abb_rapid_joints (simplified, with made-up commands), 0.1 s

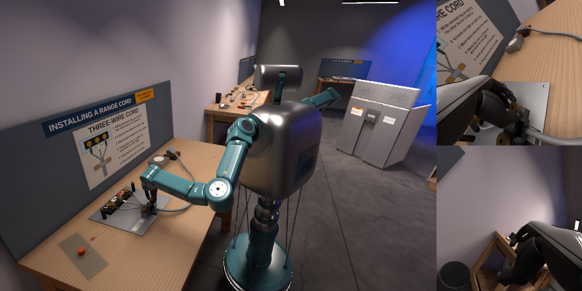R joints 43 109 -93 122 -71 -45 164, 376 -498 132, 65 2 -76, 76 -16 64, 18, tips 17 23 106, 17 70 108, 6 44 75. L joints -47 48 55 105 84 -59 -32, 275 572 61, 0 0 -100, -99 12 0, 19, tips 22 -31 124, 26 -66 126, 6 -64 124. Torso joints 347. Base. Camera -474 868 723, 65 -61 -45, -67 -74 4
T_ROB_R: MoveAbsJ [43.0,108.7,-92.9,121.8,-70.6,-45.2,164.1], v10, fine, tool0;
T_ROB_R: g_MoveTo 18.5;
T_ROB_R: Set_thumb [16.7,23.4,106.2];
T_ROB_R: Set_index [16.8,70.0,107.8];
T_ROB_R: Set_middle [6.4,43.6,74.5];
T_ROB_L: MoveAbsJ [-47.0,48.2,55.0,104.7,84.3,-58.5,-32.1], v10, fine, tool0;
T_ROB_L: g_MoveTo 19.4;
T_ROB_L: Set_thumb [22.2,-30.7,124.1];
T_ROB_L: Set_index [25.6,-66.3,125.7];
T_ROB_L: Set_middle [5.5,-64.0,123.9];
Set_torso [346.9];
Set_base [0.0,0.0,0.0];

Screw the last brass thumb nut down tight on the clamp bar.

T_ROB_R: MoveAbsJ [43.0,109.1,-92.8,122.0,-70.6,-45.1,164.3], v20, fine, tool0;
T_ROB_R: Set_thumb [16.7,23.5,106.1];
T_ROB_R: Set_index [16.7,69.9,107.8];
T_ROB_R: Set_middle [6.4,43.7,74.6];
T_ROB_L: MoveAbsJ [-47.9,46.6,55.5,109.4,75.9,-56.9,-17.5], v200, fine, tool0;
T_ROB_L: g_MoveTo 34.8;
T_ROB_L: Set_thumb [17.2,-20.7,124.1];
T_ROB_L: Set_index [24.6,-72.3,125.7];
T_ROB_L: Set_middle [6.5,-74.0,124.9];
Set_torso [345.0];
